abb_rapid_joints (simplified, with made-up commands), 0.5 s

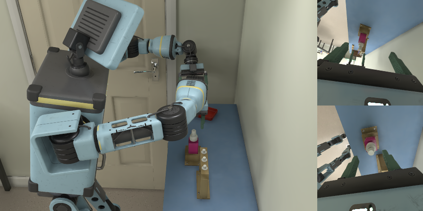R joints 108 -3 -97 71 98 -85 168, 467 79 1034, 0 0 -100, 100 -8 0, 64. L joints 94 63 -80 81 -51 77 105, 504 324 1073, 3 -71 -71, 100 3 0, 110. Torso joints 497. Base. Camera 278 -1108 1931, 3 83 -55, 100 -5 -3
T_ROB_R: MoveAbsJ [108.3,-2.8,-97.4,71.4,98.0,-84.5,168.0], v10, fine, tool0;
T_ROB_R: g_MoveTo 64.5;
T_ROB_L: MoveAbsJ [93.5,63.3,-80.0,81.5,-51.2,76.9,104.9], v10, fine, tool0;
T_ROB_L: g_MoveTo 110.0;
Set_torso [496.5];
Set_base [0.0,0.0,0.0];

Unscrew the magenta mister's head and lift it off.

T_ROB_R: MoveAbsJ [105.7,-3.2,-99.1,70.4,96.4,-82.3,167.6], v60, fine, tool0;
T_ROB_R: g_MoveTo 47.4;
T_ROB_L: MoveAbsJ [93.3,63.3,-80.1,81.4,-51.2,76.9,104.8], v10, fine, tool0;
